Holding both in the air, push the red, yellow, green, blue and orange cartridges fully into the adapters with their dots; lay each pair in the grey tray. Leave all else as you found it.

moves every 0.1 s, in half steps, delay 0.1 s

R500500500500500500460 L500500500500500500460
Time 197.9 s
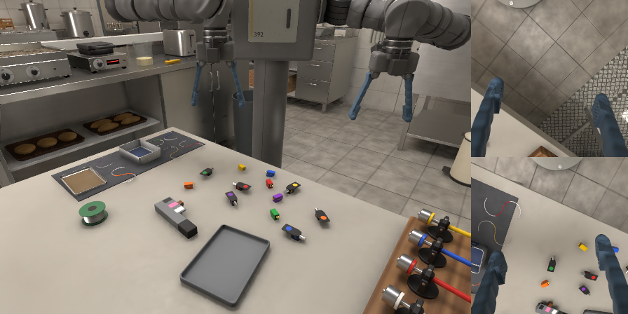C529 R486567441500600500599500484124e415501485 L596572422500600500599500485124e662522471

R508508487501506497460 L483500492500490510460
R523522470501514494460 L456500482500474524460
R543540442505532489500 L429500471502456542460
R563556418509552482460 L413500465505442557460
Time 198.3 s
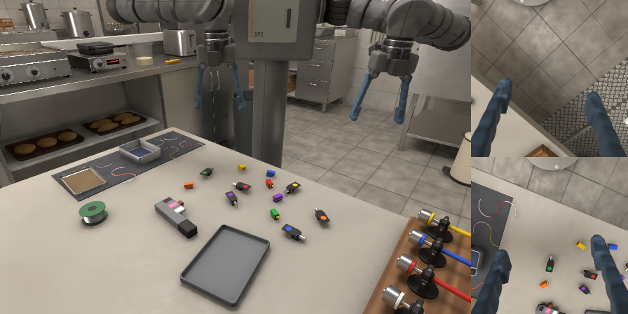C529 R489569438502600501598498479100e416502484 L591572421492600499599508494089e662522471

R573566402513572477460 L409500463513432569460
R579572396517584472466 L411498461519428574460
R581572394521590471500 L416496462526430577462
R581574394527592472500 L422494464533434577500e509558542
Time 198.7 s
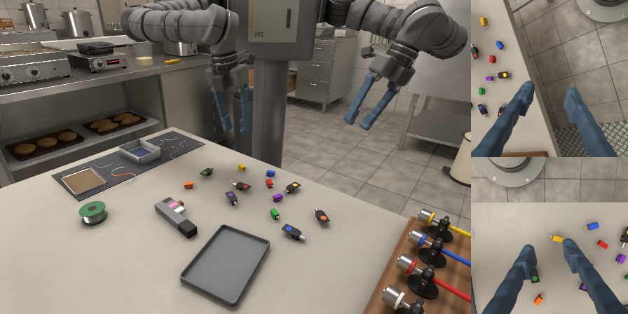C529 R501580422517598506580490441039e428513476 L576572414455589497584543533038e663529474

R578570398531584474500 L426492466540440580500
R573568402529574478500 L426492466547444579500
R562558414522558483500 L424492467552450581500
R554550430517542489500 L423492465557456580500
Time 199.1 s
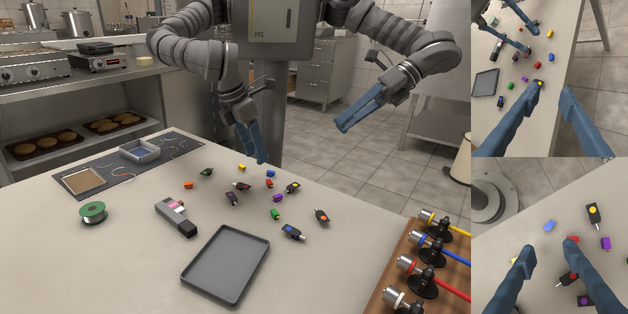C529 R514592404535593512541496409039e446526469 L563570409421561494541559570028e663539479

R535534452510526493500 L420492465562464581500
R521518474 L415492461564472580500
L416494462561482572500e401604500
L422494464550488560500e390598498
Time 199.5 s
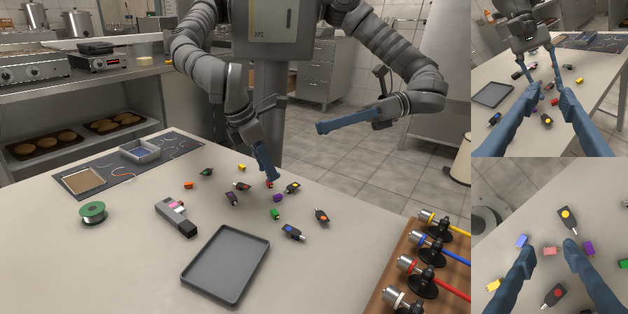C529 R520597397541590512528501404039e461528465 L549569402403521492500537593028e654554481

L443496473533494541500e409574501
L468498485517496522500e446542503
hold
hold
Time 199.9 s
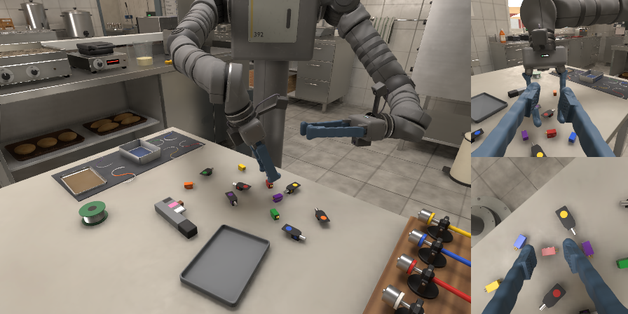C529 R520597396541591512527500404039e462529465 L540568398400500490491518598028e639567481

hold
R503520501500502500500
R507538503
R508546504
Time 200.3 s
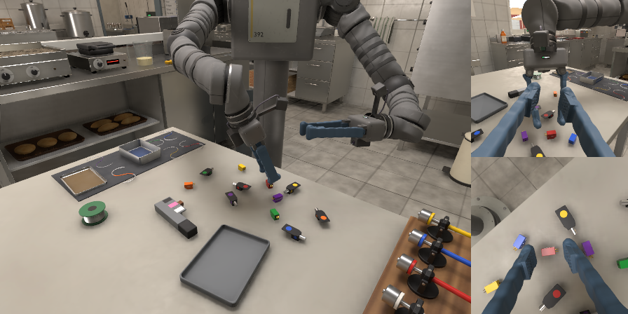C529 R521599396541591511527500404039e462529465 L539568398401500490490517598028e638567481

R508540504500500500479
R506524501
hold
hold
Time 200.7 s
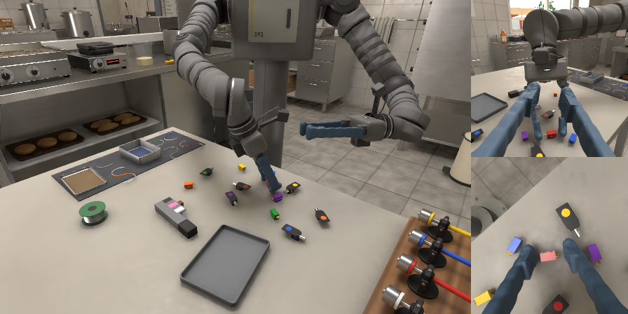C529 R522605397541591511527500404035e464532466 L540568398401500490490517598028e638567481

hold
hold
R500498500500502500500
R500478500500508500500
R500456500501518497500e460500508
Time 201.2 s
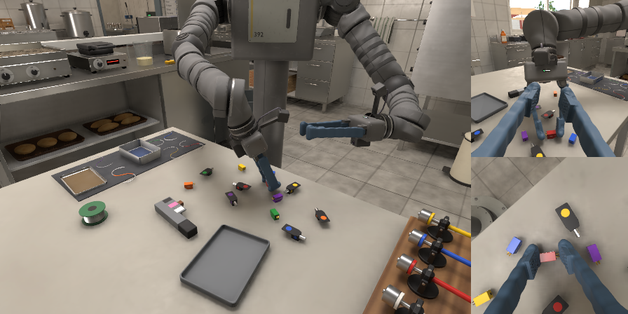C529 R522605397541591511526500404026e464532466 L540568398401500490490517598028e638567481

R498434501504542492500e430510518
R499424503510566486500
R498422504514584478500
R498424504517594472500
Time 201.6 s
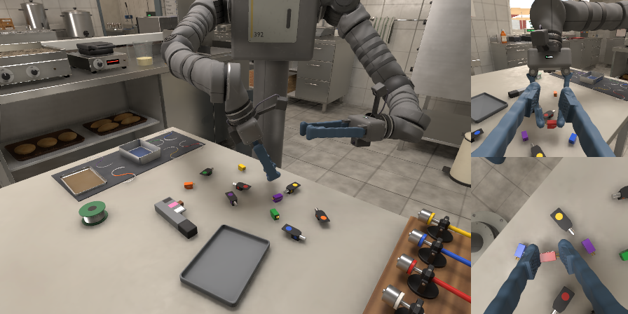C529 R522596397545589504505502400026e454534469 L540568398401500490490517598028e638567481

R499428506522596465500
R498432504525594461500e441562559 L498500501
R499432503528592456500 L488500503
R501432504528588452500 L476500507
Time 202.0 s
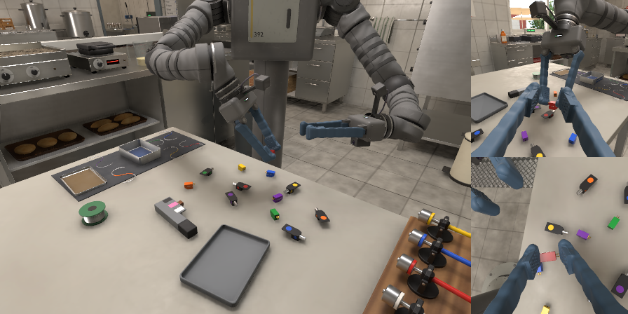C529 R522583398557581484452517414026e440542478 L540568398401500490490517598028e638567481

R503430505532586447500 L463500510
R506430505532580444500 L459500511
R521436505531572445500e515572548 L463500510
R535450505527560450500 L471500507
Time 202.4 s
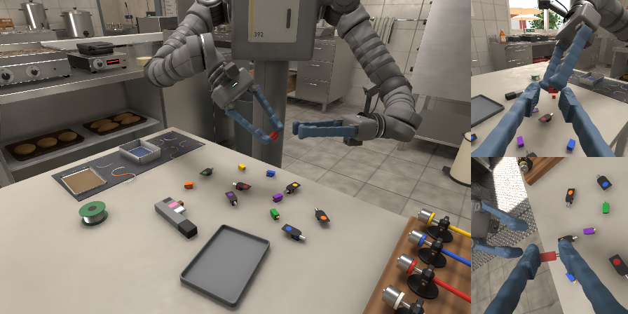C529 R522571399566567465426548452026e435553488 L534568400401500490490517598028e636568481

R547476505520540465500 L483500504
R547500502 L492500503
R534510501
hold
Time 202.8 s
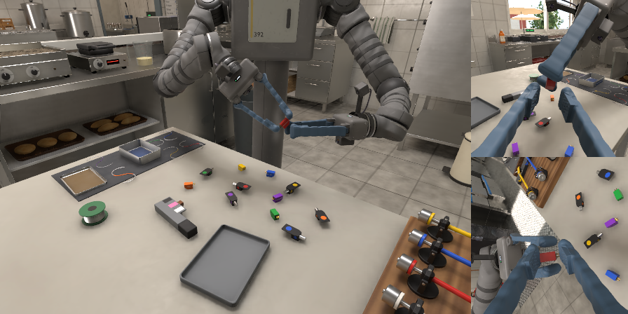C529 R529565399569556454430569480026e441563492 L531568400401500490490517598028e635569481

hold
hold
L500500500
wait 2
R499500503
R498500504 L500500500500500500472
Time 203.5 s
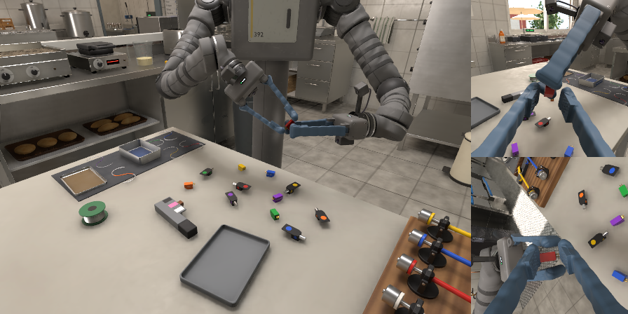C529 R531566399569556454431570481026e442563492 L531568401401500490490517598028e635569481

hold
hold
hold
hold
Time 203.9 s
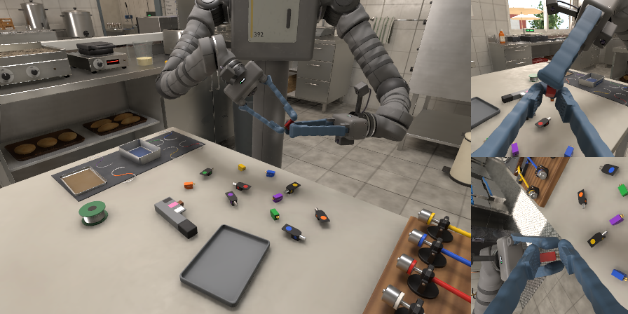C529 R531566400569556454431570481026e442563492 L531568401401500490490517598011e635569481

hold
R500500500500500500515
hold
hold
hold
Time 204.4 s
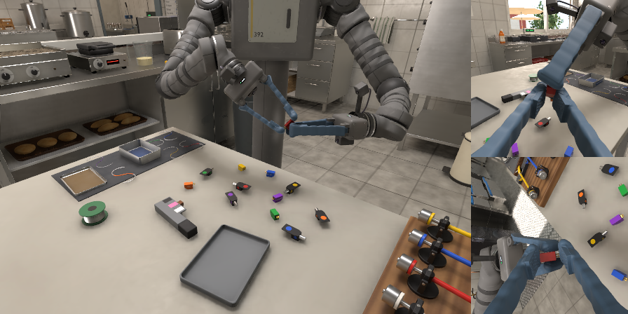C529 R531566400569556454431570481027e442563492 L530568401401500490490517598010e635569481

hold
hold
R490494507498500501500
R468486517495498503500
R442502518486488515500
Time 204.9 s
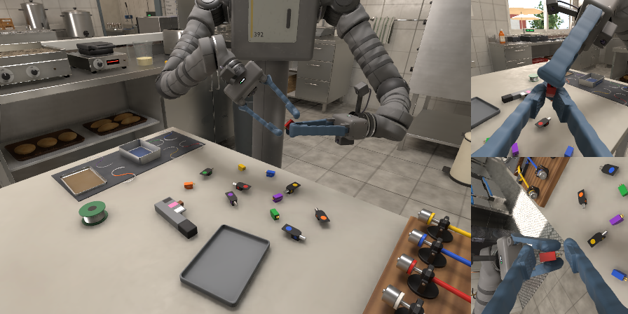C529 R530566400569556454431569481041e442563493 L531568401401500490490517598010e635569481

R418540507473472531500
R410578491459458547486
R412600480451448555500
R419606477450442558500
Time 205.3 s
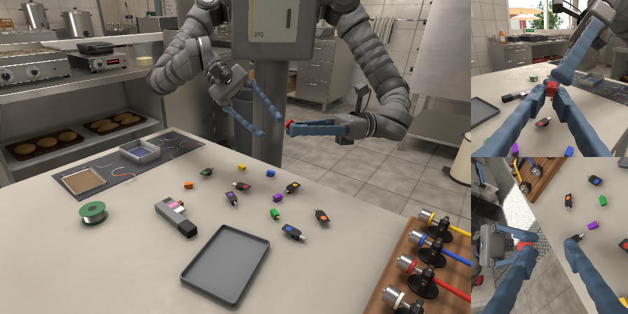C529 R518571401566560454425554462041e432560497 L531568401401500490490517598010e635569481

R424606474452442557500
R433598476459450550500
R444586478470462537500
R460560484481476525500
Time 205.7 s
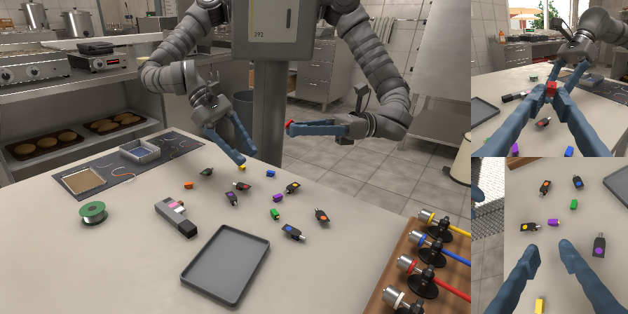C529 R505589397559568457432513427027e426556498 L531568401401500490490517598010e635569481

R477534491
Re504506502
hold
R500500500500500500500
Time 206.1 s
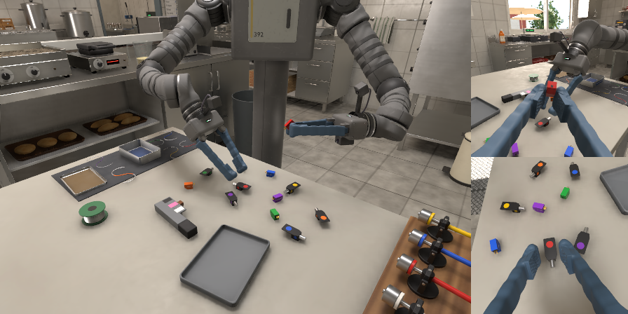C529 R500597395557571457440500420027e425555498 L531568401401500490490517598010e635569481

hold
hold
R507518496
R513536494
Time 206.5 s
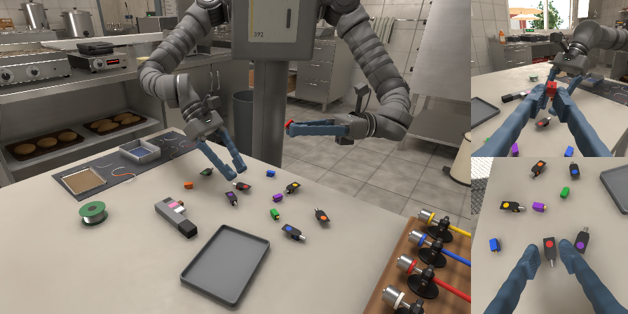C529 R500597395557571457440500420027e426556498 L531568401401500490490517598010e635569481

R514544493
R513536494500500500473
R507522496
hold
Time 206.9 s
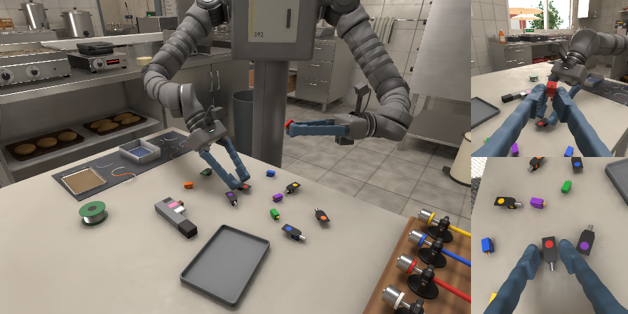C529 R502603394557571458440500420027e429558497 L531568401401500490490517598010e635569481

hold
hold
hold
R500498500
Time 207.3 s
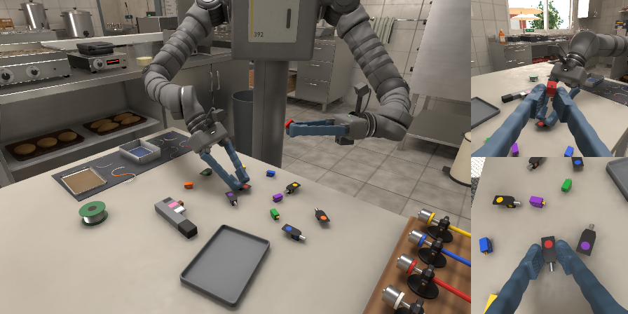C529 R502604394557571458440500420018e429559497 L531568401401500490490517598010e635569481

R502480499499496498500
R506458501497490492500
R518436505493472478500
R530426509488454465500
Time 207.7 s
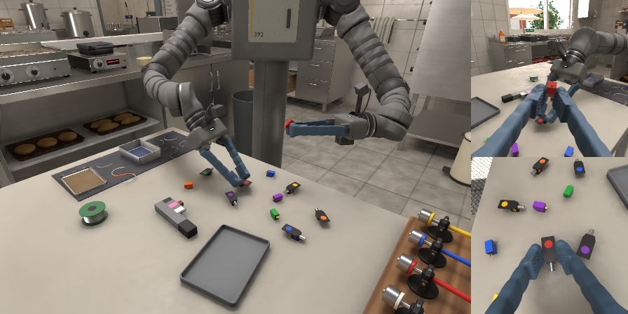C529 R503600394560569459443501418018e429558497 L531568401401500490490517598010e635569481

R541424511481440450500
R548426513475434442500
R553428514469436436500
R553428514468440435500
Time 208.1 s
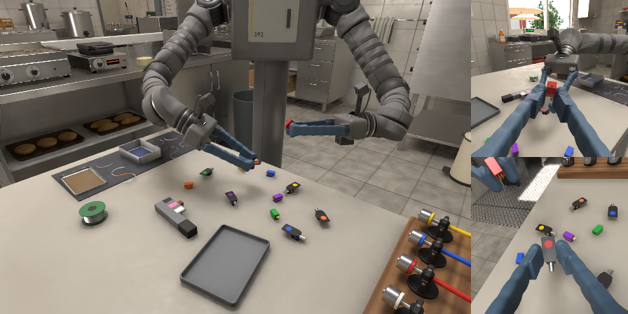C529 R510588396587545479475503403018e432556492 L531568401401500490490517598010e635569481

R552432516470448438500
R549438515472458444500
R543444514478470457500
R538452510486482473500
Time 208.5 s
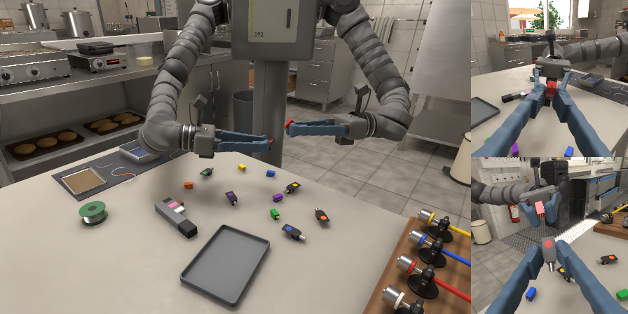C529 R519576399600508503504489401018e449552480 L530568401401500490490517598010e635569481

R528466510492490488500
R516482506497496495500
hold
hold
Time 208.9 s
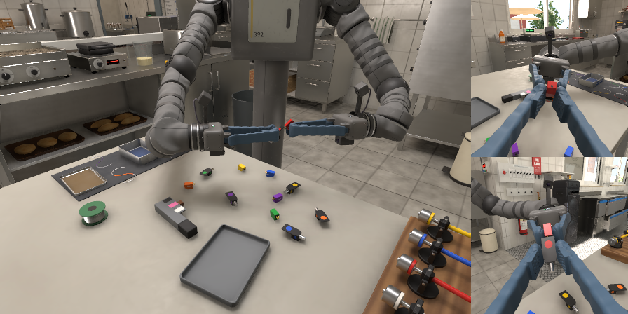C529 R523571400600500509509484402018e456548475 L531568401401500490490517598010e635569481

hold
R504496499503500501500
R509492499
R513488501503498501500
R514488503
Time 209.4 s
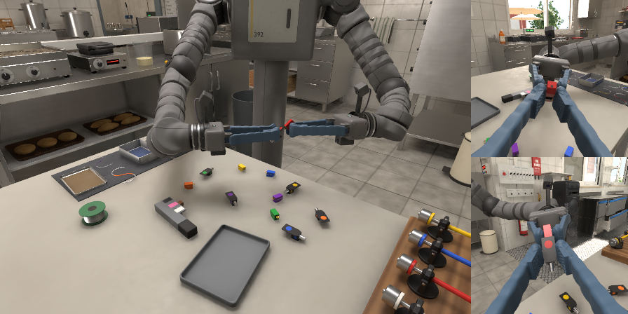C529 R524570400600500509509485402018e456548475 L531568401401500490490517598010e635569481

R515486504
R515486504
R515486504
R518486505
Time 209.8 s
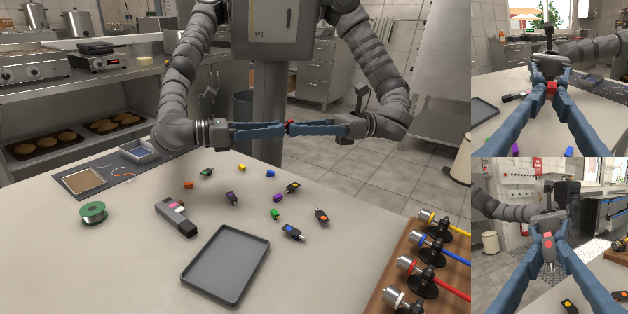C529 R527568401600500510509485402018e455549476 L531568401401500490490517598010e635569481

R522486504
R525488505
R523490506
hold
